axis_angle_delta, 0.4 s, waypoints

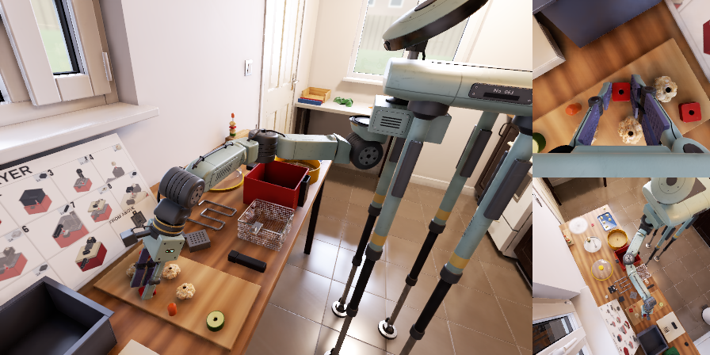R 612 647 39, 22 37 -90, 86 -51 0, 31. Base. Camera 248 925 546, 29 -83 -48, -93 -37 7

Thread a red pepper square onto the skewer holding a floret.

position: 0.1 -0.6 2.3; rotation: 0.00 0.00 -1.00 3.8; gripper: 2.8
base: 0.0 0.0 0.0
